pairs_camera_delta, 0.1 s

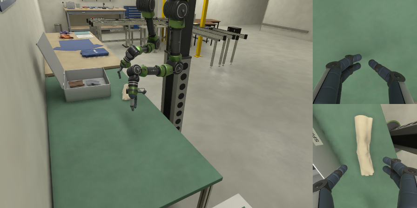R -263 -234 1670, -4 86 51, 99 -1 11, 83, tips 0 -51 146, 12 50 147, -12 50 146. L -152 22 1268, -4 86 51, -4 51 -86, 16, tips 0 17 146, 12 -16 147, -12 -16 147. Base. Camera 817, 4 -86 -51

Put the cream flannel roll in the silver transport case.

R: position x=-1 y=+6 z=+4 rotation rx=-0.1 ry=+0.0 rz=+0.0 grip=+1 thumb thumb_x=+0 thumb_y=+0 thumb_z=+0 index index_x=+0 index_y=+0 index_z=+0 middle middle_x=+0 middle_y=+0 middle_z=+0 | L: position x=+0 y=+6 z=+3 grip=+1 thumb thumb_x=+0 thumb_y=+0 thumb_z=+0 index index_x=+0 index_y=+0 index_z=+0 middle middle_x=+0 middle_y=+0 middle_z=+0 | base forward=+0 left=+0 turn_left=+0.0
